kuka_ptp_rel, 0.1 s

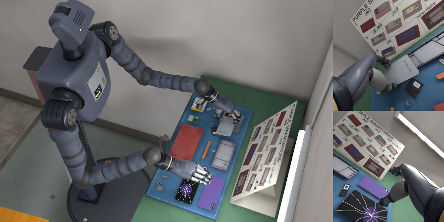R joints 5 12 -15 113 -6 -54 24, 569 -164 124, 44 6 -90, 90 -1 44, 96, tips 15 -12 123, 21 106 124, 4 106 125, -13 107 122, -28 104 102. L joints 22 13 -14 88 12 -58 8, 640 196 67, 19 -3 -98, -97 12 -19, 57, tips 14 -11 124, 24 -81 126, 6 -84 125, -10 -43 56, -22 -42 51. Torso joints 825. Camera 719 -955 1548, -20 60 -78, 96 26 -5

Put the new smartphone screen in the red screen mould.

R: PTP_REL {A1 0.10, A2 -0.02, A3 -0.02, A4 0.07, A5 0.01, A6 -0.18, A7 -0.03}
L: PTP_REL {A1 -3.34, A2 0.16, A3 -1.59, A4 4.46, A5 -3.11, A6 0.85, A7 3.28}
L: GRIP(42.2)
SET_torso({t1 -0.9})
